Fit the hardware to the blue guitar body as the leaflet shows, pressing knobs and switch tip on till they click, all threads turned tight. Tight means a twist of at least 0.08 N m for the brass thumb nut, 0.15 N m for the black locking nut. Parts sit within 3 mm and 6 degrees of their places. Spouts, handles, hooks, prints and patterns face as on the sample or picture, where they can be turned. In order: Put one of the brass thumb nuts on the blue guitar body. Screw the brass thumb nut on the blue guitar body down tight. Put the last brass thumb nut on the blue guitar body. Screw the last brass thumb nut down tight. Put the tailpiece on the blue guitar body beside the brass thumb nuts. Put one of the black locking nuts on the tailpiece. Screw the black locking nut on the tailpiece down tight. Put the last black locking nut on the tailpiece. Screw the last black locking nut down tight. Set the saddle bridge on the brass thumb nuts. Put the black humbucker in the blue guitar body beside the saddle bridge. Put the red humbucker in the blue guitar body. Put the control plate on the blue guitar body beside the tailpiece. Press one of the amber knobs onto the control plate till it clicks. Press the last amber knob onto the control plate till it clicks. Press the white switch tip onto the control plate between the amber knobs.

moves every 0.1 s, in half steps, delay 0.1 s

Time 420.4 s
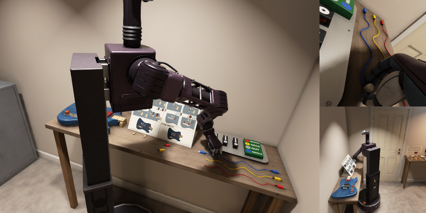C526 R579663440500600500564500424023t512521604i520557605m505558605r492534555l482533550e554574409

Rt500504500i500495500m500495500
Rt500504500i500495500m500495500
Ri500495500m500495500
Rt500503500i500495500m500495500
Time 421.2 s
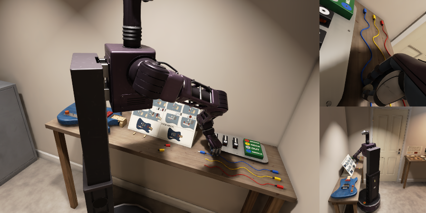C526 R579663440500600500564500424007t513527605i521546606m505547606r492534555l482533550e554574409

Ri499499498l501500498
Rt501510498i499497499m500497499r500500497
Rt501508498i499495499m500496498l501500498
Rm500495498r500500498
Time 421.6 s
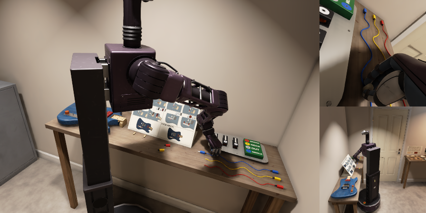C526 R579663440500600500564500424006t513529604i520547606m505547606r492534553l483533548e554574409

Rr500500498l500500498
R497496501
R497484501r500500498l500500498
R500466500
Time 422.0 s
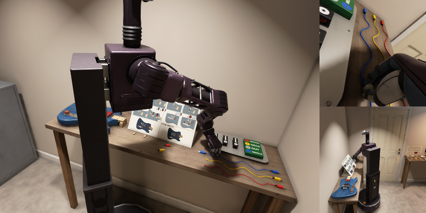C526 R579663440500600500564500424006t513528604i520547606m505547605r492534551l482533546e554573409

R500444500
R498430499r500501499l500501499e525440491
R496414500e525418498
R493408501e520410504
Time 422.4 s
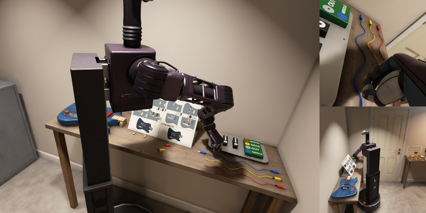C526 R579654440500600500565500424006t513528604i520546606m505547605r492534550l482533545e558566407

R482420506r499501499e510416507
R470444509499498502500e502438512
R473470508
hold
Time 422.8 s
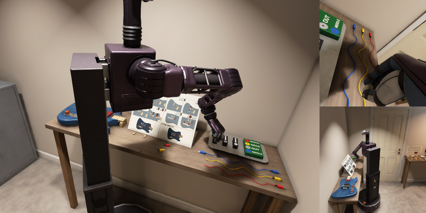C526 R577639441500600501565500424006t513528604i520546606m505547605r491535549l482534544e560550408

hold
hold
hold
B499500502
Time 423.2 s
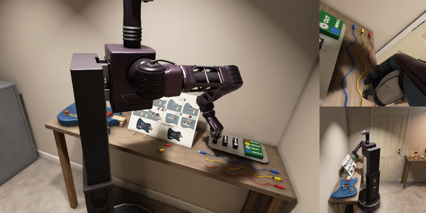C526 R575637441500600500565500424006t513528604i520546606m505547605r491535549l482534544e560549409

B494500510
B486499522
B479498535
B472497546
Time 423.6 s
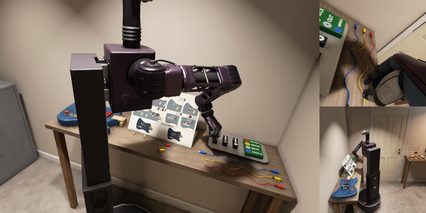C526 R571638445500600500568500427006t513528604i520546606m505547605r491535549l482534544e556549412

B466497556
B461496564
B457495572
B454494577
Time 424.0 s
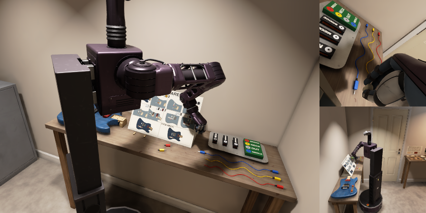C526 R550637456500600500579500439006t513528604i520546606m505547605r491535549l482534544e540549422

B452494581
B450494583
B450494582
B451494580
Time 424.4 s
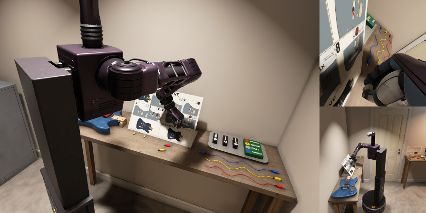C526 R520637465500600500591500459006t513528604i520546606m505547605r491535549l482534544e517549430

B455494576
B459495570
B463496562
B467497554
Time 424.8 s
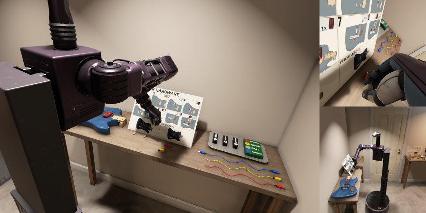C526 R493637467500600500597500477006t513528604i520546606m505547605r491535549l482534544e501549433

B474497543
B481498532
B489499519
B496500509
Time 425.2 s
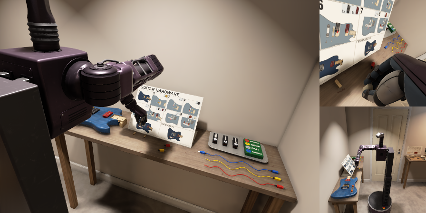C526 R474637465500600500600500491006t513528604i520546606m505547605r491535549l482534544e486549432

B501501508
B504503516
Rt502508498i498495498m500497499l500501500 B507506529
B510508541
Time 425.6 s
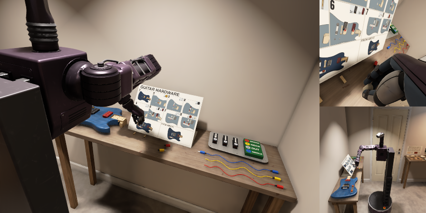C526 R472637468500600500600500494006t513528604i520546606m505547605r491535549l482534544e484549435

B513510552
B515512561
B516514570
B517515575
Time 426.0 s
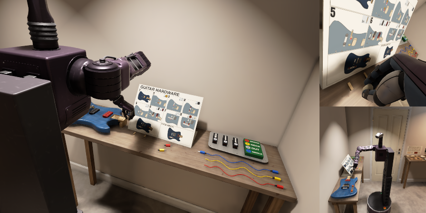C526 R454637481500600500600500508006t513528605i520547606m506547606r491535548l482535544e471549450

R496500498501500498500 B518515579
B519516582
B520516583
B519516580
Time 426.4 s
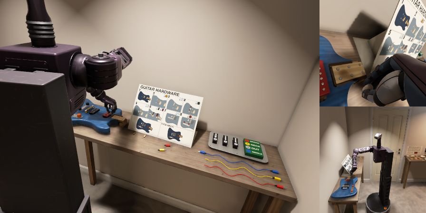C526 R419638498500600500595500532006t513528605i520547606m506547606r491535548l482535544e440549474

B518515578
Rt500508498 B517514573
B516512565
B514511558
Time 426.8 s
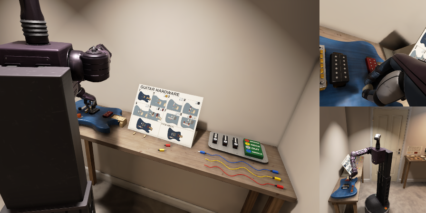C526 R386638505500600500585500552006t513528605i520547606m506547606r491535548l482535544e413549486

R501498498 B511510548
B509507538
B506505526
B503502513
